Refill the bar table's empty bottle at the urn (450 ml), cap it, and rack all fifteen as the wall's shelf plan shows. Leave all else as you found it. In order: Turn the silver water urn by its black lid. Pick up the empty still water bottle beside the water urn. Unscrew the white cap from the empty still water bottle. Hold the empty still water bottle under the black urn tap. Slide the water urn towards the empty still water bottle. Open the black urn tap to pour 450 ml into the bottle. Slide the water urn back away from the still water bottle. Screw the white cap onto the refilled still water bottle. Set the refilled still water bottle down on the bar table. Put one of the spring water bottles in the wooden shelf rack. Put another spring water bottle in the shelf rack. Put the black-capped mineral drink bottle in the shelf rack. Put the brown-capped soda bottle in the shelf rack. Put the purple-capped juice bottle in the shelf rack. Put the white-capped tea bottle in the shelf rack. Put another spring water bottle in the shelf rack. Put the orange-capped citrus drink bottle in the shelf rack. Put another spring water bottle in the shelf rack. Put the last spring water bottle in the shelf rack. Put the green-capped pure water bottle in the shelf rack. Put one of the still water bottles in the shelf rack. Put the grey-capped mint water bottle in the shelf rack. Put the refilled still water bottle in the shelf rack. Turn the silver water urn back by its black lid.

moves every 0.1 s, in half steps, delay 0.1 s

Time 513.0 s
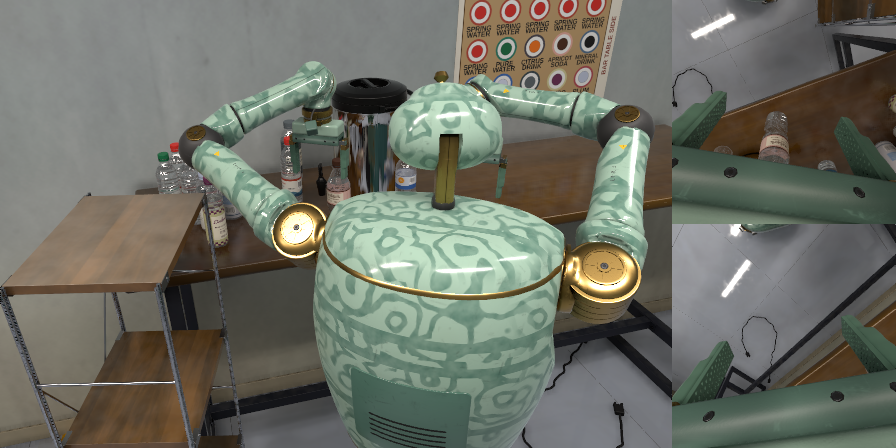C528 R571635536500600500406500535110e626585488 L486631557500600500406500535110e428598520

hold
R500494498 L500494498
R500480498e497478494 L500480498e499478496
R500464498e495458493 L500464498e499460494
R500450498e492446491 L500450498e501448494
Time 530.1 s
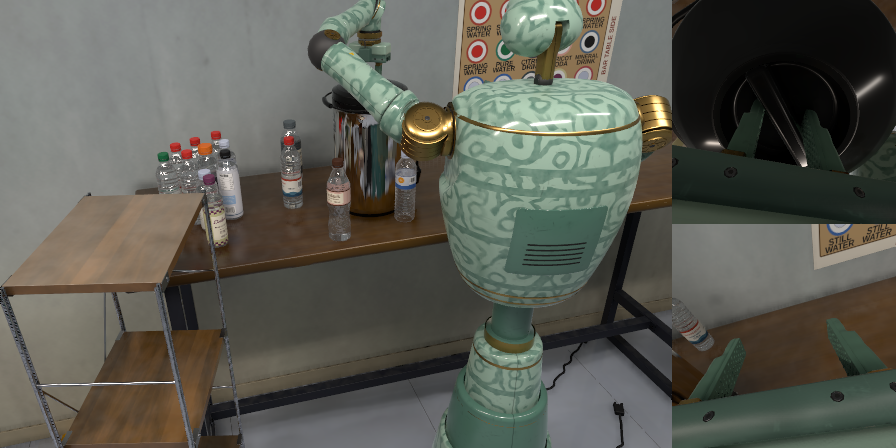C528 R594632661487533594599500514083e657658595 L521607653500600500587500451038e493565588

L502496500500524500500
L502496500500514500500
L502496498500514500514
hold
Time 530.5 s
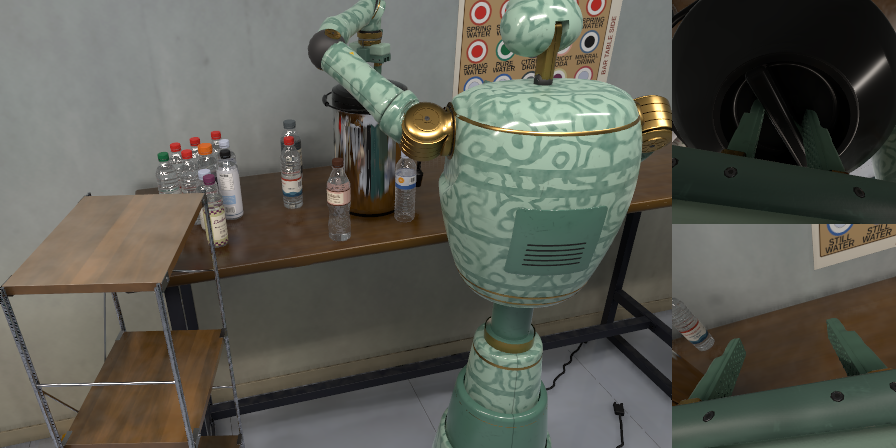C528 R594632661487533594599500514083e657658595 L521607653500600500582500443038e493565588

L502496498
hold
hold
L500490500
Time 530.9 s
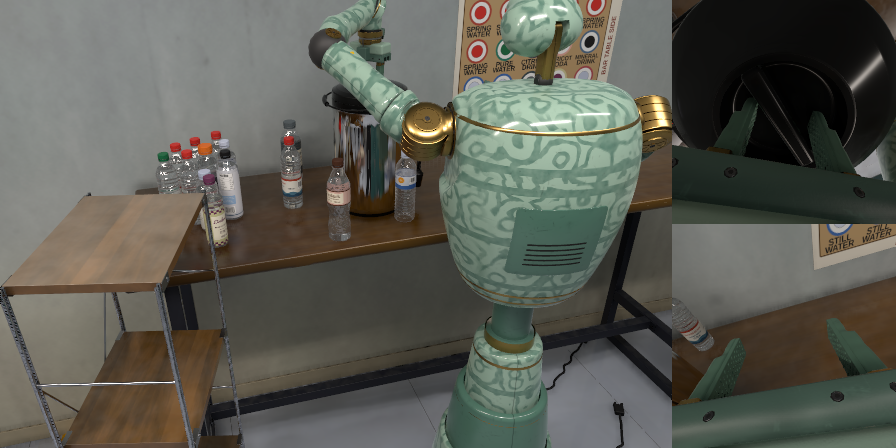C528 R594632661487533594599500514083e657658595 L521606653500600500579500439052e493564588

L500476500
L500452498
L502430498
L502412500
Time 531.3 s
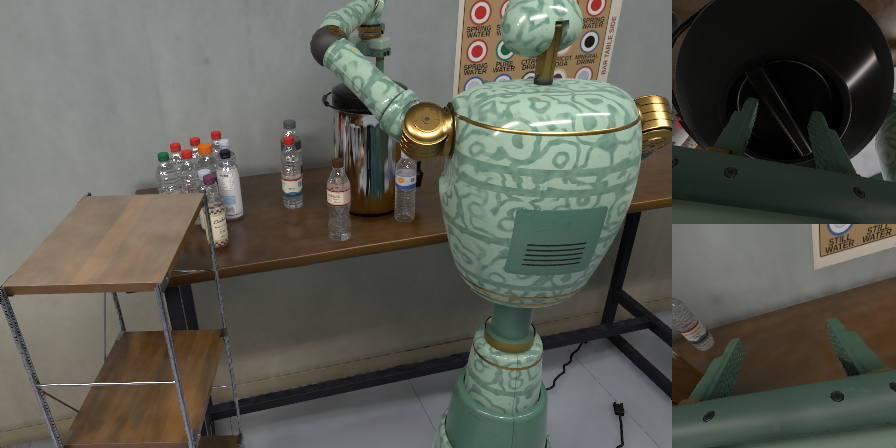C528 R594632661487533594599500514083e657658595 L521601653500600500579500438052e495562587

L502414500
L502444500
hold
L498498498
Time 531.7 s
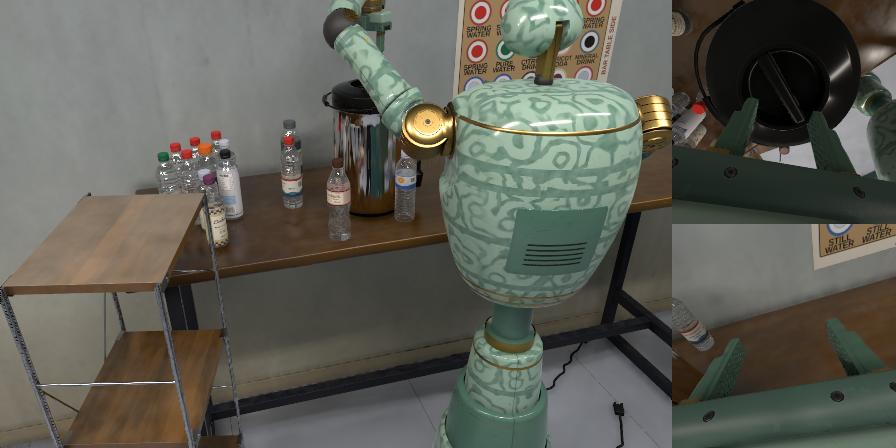C528 R594632661487533594599500514083e657658595 L521585653500600500579500438052e503553587

hold
L500500498500498500494
L502500500500486500500
L502500500500468500500
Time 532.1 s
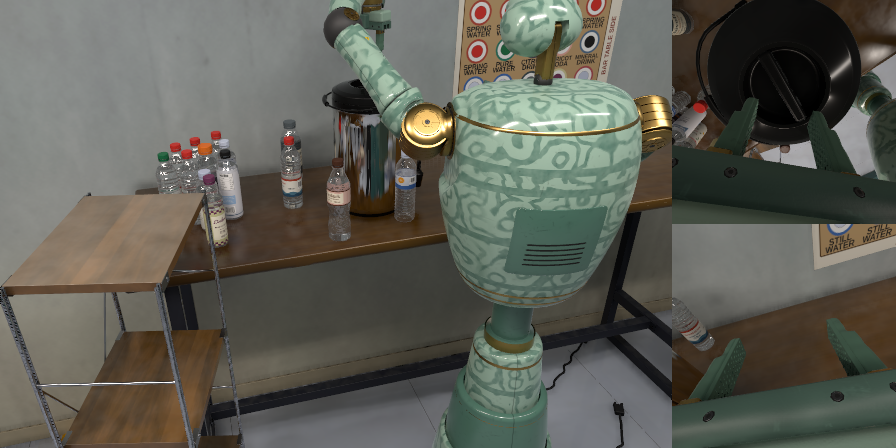C528 R594632661487533594599500514083e657658595 L521585653500600500579500439047e503553587

L500500500500452500500
L500500498500438500500
L500498498500424502500
L500502498500418502503
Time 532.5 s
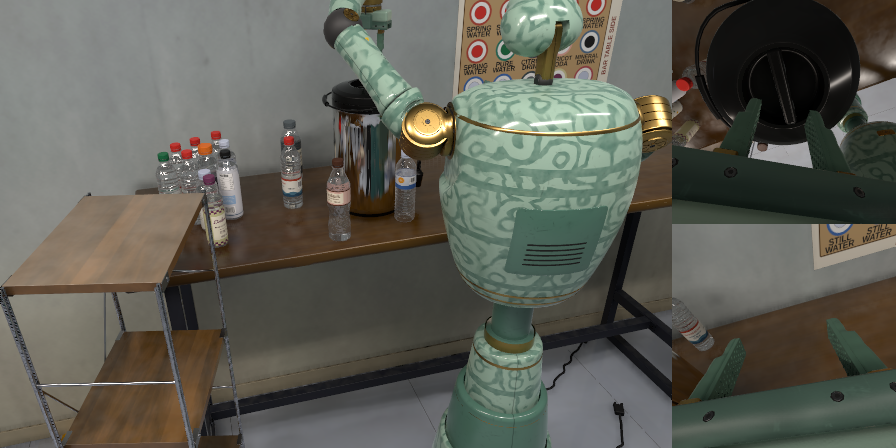C528 R594632661487533594599500514083e657658595 L521585653500600500595500468046e502554587

L502526498500446500500
L502552498500480500496
L500568498
L500574498500500500495
